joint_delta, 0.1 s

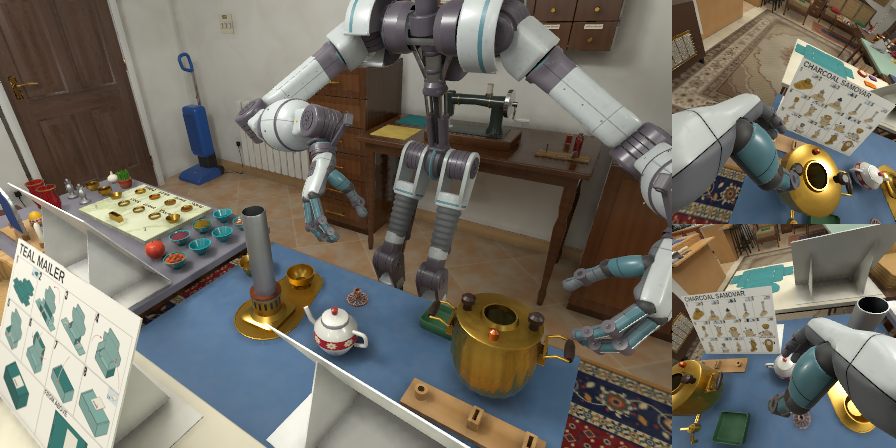R joints 66 31 -69 117 37 -70 101, 599 122 217, -12 62 -77, 96 -12 -24, 78, tips 22 9 153, 30 107 155, 6 107 154. L joints 5 53 25 93 83 -67 35, 577 603 199, 14 -74 -66, -84 -44 31, 77, tips 21 -9 153, 30 -107 155, 6 -107 155. Torso joints 530. Base. Camera 1222 634 662, -66 -57 -49, -64 77 -4

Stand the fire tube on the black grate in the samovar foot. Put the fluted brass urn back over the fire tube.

R436470502479437552567501t500500500i500500500m500501500 L496468511431536502454501t500500500i500500500m500500500 B500500500
